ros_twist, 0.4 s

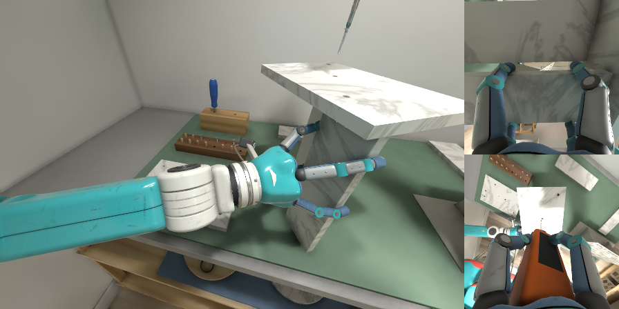R 511 -69 513, 0 2 -100, -28 -96 -2, 37, tips 0 -26 122, 24 0 122, 0 24 122, -26 0 122. L 388 -76 206, 49 -87 0, 60 34 72, 118, tips 0 63 125, 60 0 125, 0 -68 123, -65 0 124. Base. Head 14 39. Camera 159 21 386, 76 19 -62, 25 -97 0

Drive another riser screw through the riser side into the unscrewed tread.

right_twist: {linear: {x: -0.002, y: -0.011, z: -0.051}, angular: {x: -0.02, y: -0.03, z: 0.00}}
right_gripper: {position: 0.022}
right_thumb: {thumb_x: 0.000, thumb_y: 0.000, thumb_z: 0.000}
right_index: {index_x: 0.000, index_y: 0.000, index_z: 0.000}
right_middle: {middle_x: 0.000, middle_y: 0.000, middle_z: 0.000}
right_ring: {ring_x: 0.000, ring_y: 0.000, ring_z: 0.000}
left_twist: {linear: {x: 0.000, y: 0.000, z: 0.000}, angular: {x: 0.00, y: 0.00, z: 0.00}}
left_gripper: {position: 0.103}
left_thumb: {thumb_x: 0.000, thumb_y: 0.000, thumb_z: 0.000}
left_index: {index_x: 0.000, index_y: 0.000, index_z: 0.000}
left_middle: {middle_x: 0.000, middle_y: 0.000, middle_z: -0.002}
left_ring: {ring_x: 0.002, ring_y: 0.000, ring_z: -0.003}
cmd_vel: {linear: {x: 0.000, y: 0.000}, angular: {z: 0.000}}
head: {pan: 0.00, tilt: 0.00}
